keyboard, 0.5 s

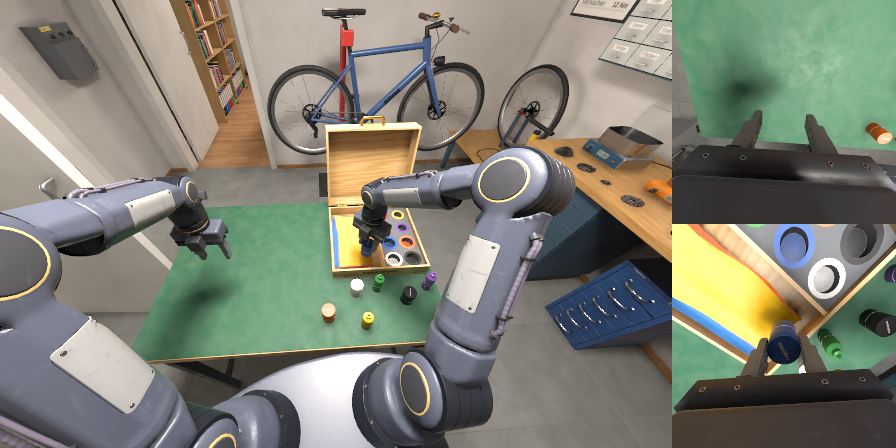R 108 606 452, -1 100 0, 75 1 -66, 41. L -336 524 355, -1 100 0, 100 1 6, 58. Base. Head -12 48. Camera 1597, 0 74 67, 100 0 0

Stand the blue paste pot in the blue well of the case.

R> d69 f5 w51 x3
